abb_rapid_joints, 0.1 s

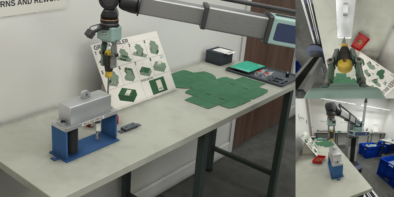R joints 48 97 197 197 0 -97 127, 613 -632 1078, 0 0 -100, 8 -100 0, 31. Torso joints 704. Camera 1678 520 1581, -69 -62 -38, -68 73 5
MoveAbsJ [48.3,97.5,196.5,196.5,0.1,-97.5,127.1], vmax, fine, tool0;
g_MoveTo 30.8;
Set_torso [703.9];

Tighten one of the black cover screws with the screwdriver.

MoveAbsJ [48.3,97.5,198.2,198.2,0.1,-97.6,91.8], vmax, fine, tool0;
g_MoveTo 27.4;
